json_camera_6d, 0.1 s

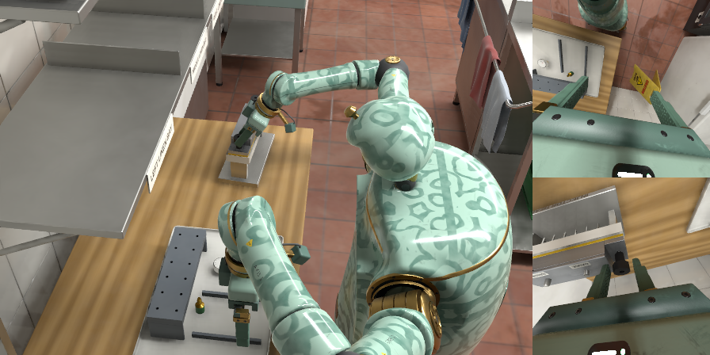R -68 -112 1726, -53 57 63, -21 63 -75, 40. L -32 227 1059, -2 76 66, -11 65 -75, 110. Base. Camera 1221, 2 -75 -66
{"right": {"position": [-0.068, -0.112, 1.726], "rotation": [0.820, 0.531, 0.214, -0.212, 0.629, -0.748], "gripper": 0.040}, "left": {"position": [-0.032, 0.227, 1.059], "rotation": [0.994, 0.084, -0.071, -0.109, 0.650, -0.752], "gripper": 0.110}, "base": [0.000, 0.000, 0.000]}

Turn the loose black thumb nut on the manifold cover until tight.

{"right": {"position": [-0.071, -0.113, 1.727], "rotation": [0.881, 0.454, 0.134, -0.214, 0.634, -0.743], "gripper": 0.040}, "left": {"position": [-0.032, 0.228, 1.059], "rotation": [0.994, 0.083, -0.072, -0.109, 0.650, -0.752], "gripper": 0.110}, "base": [0.000, 0.000, 0.000]}
